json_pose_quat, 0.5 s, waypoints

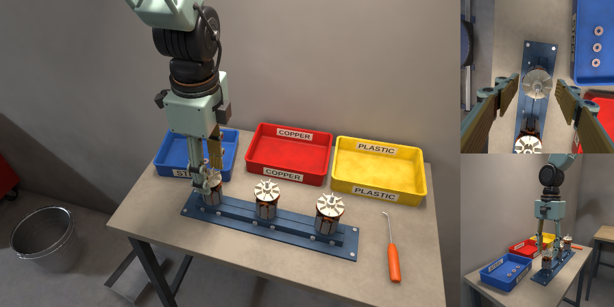R 725 -245 142, 0 0 -100, 95 -31 0, 70. Base. Camera 212 -343 701, 72 6 -69, 3 -100 -6
{"arm": {"position": [0.725, -0.245, 0.142], "rotation": [0.000, 0.809, 0.588, 0.001], "gripper": 0.070}, "base": [0.000, 0.000, 0.000]}

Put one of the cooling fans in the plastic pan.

{"arm": {"gripper": 0.018}}
